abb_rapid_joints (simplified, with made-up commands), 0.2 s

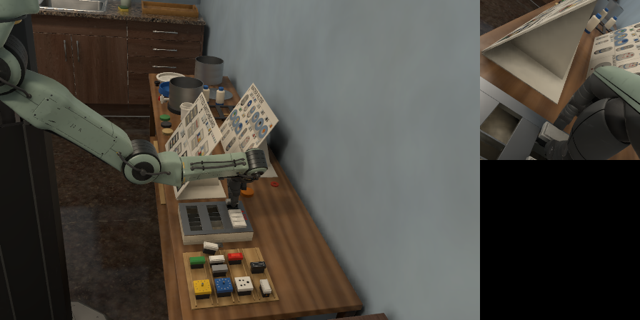R joints -74 43 49 38 -86 -83, 128 655 71, -2 1 -100, -92 40 2, 6, tips 20 38 148, 21 73 150, 8 54 76, -13 52 67. Torso joints 627. Base. Camera 1085 -116 927, -67 55 -49, 58 81 12
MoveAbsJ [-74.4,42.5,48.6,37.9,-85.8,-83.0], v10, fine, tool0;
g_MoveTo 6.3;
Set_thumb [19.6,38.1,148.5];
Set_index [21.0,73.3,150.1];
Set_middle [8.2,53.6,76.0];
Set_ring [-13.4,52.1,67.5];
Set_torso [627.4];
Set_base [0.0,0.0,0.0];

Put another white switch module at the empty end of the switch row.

MoveAbsJ [-74.4,42.9,46.1,38.0,-84.0,-84.3], v50, fine, tool0;
g_MoveTo 0.0;
Set_thumb [21.4,57.4,142.6];
Set_index [24.0,55.5,144.0];
Set_middle [8.2,53.6,75.9];
Set_ring [-13.4,52.2,67.5];
